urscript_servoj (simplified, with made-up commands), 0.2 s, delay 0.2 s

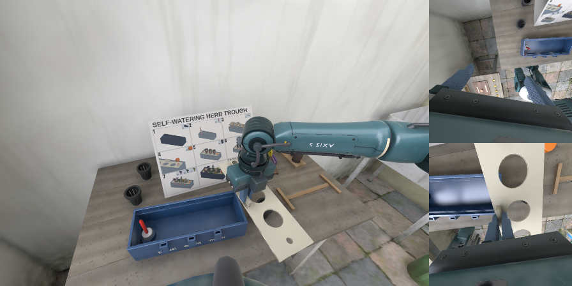R joints 91 28 -97 109 -91 83 54, 399 -64 172, 0 0 -100, 45 -89 -1, 7. L joints 15 134 1 99 136 -100 8, 305 425 485, 0 0 -100, 0 -100 0, 110. Torso joints 489. Base. Head 4 38. Camera 115 5 579, 79 5 -62, 6 -100 0
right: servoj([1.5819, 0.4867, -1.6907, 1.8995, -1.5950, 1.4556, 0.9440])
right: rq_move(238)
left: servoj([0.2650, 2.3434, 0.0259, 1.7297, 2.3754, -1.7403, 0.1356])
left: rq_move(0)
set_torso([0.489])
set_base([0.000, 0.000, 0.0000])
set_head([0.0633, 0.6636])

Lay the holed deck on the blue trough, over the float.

right: servoj([1.5948, 0.3954, -1.6872, 1.8187, -1.5703, 1.4559, 1.2573])
right: rq_move(255)
left: servoj([0.2652, 2.3443, 0.0271, 1.7271, 2.3768, -1.7428, 0.1344])
set_torso([0.488])
set_base([0.000, 0.000, 0.0001])
